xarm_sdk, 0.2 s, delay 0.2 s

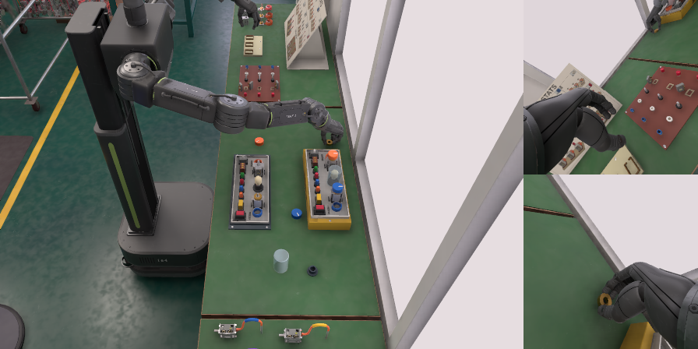R 696 -140 17, 0 0 -100, 94 34 0, 17, tips 13 22 105, 21 51 106, 5 51 106, -8 33 52, -17 33 47. L 394 359 190, 0 0 -100, -97 26 0, 36, tips 13 -15 105, 20 -64 106, 6 -64 105, -9 -34 55, -18 -33 50. Base. Camera 448 -1297 1090, 0 68 -74, 100 0 1
right.set_servo_cartesian([696.4, -139.6, 16.6, -179.9, -0.1, 109.8])
right.set_gripper_position(182)
right.move_thumb(12.5, 21.6, 104.9)
right.move_index(20.7, 51.4, 105.8)
right.move_middle(5.0, 51.5, 105.9)
right.move_ring(-7.9, 33.4, 52.1)
right.move_little(-17.2, 32.9, 46.8)
left.set_servo_cartesian([393.7, 359.4, 190.3, 180.0, -0.1, -105.0])
left.set_gripper_position(383)
left.move_thumb(12.9, -14.8, 104.6)
left.move_index(19.7, -63.9, 105.7)
left.move_middle(5.7, -63.7, 104.9)
left.move_ring(-8.6, -34.0, 55.2)
left.move_little(-18.0, -33.0, 50.0)
base.move(0.0, 0.0, 0.0)

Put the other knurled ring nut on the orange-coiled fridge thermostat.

right.set_servo_cartesian([695.8, -139.8, 36.5, -179.9, -0.1, 109.9])
right.set_gripper_position(23)
right.move_thumb(13.4, 34.7, 101.8)
right.move_index(19.2, 44.1, 103.8)
right.move_middle(4.7, 44.1, 102.5)
right.move_ring(-7.8, 33.3, 49.5)
right.move_little(-17.3, 32.9, 44.4)
left.set_servo_cartesian([393.3, 359.5, 190.4, 180.0, -0.1, -105.0])
left.set_gripper_position(386)
left.move_thumb(12.2, -14.2, 104.6)
left.move_ring(-8.6, -34.3, 55.2)
left.move_little(-17.8, -33.1, 50.1)
base.move(0.0, -0.2, 0.0)
